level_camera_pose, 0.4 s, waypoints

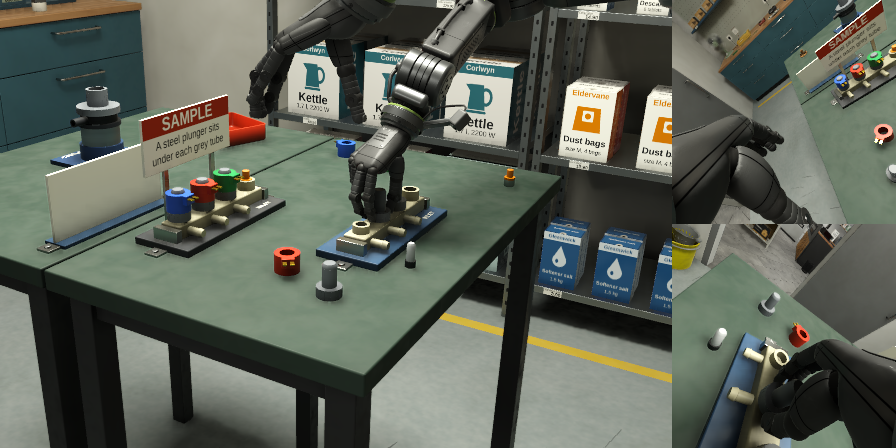R 69 397 1048, 0 100 0, -74 0 -67, 28, tips 13 18 105, 20 60 106, 5 59 105, -8 34 55, -18 32 50. L -22 187 773, 0 100 0, 96 0 -29, 81, tips 13 10 103, 18 -89 104, 3 -90 105, -11 -90 102, -24 -88 86. Base. Camera 447, 1 37 93, 100 -2 0
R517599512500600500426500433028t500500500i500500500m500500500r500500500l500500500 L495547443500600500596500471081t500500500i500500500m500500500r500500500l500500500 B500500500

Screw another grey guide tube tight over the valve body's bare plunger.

R517599512500600500427500432011t502525492i499487496m500489495r500500497l501501498
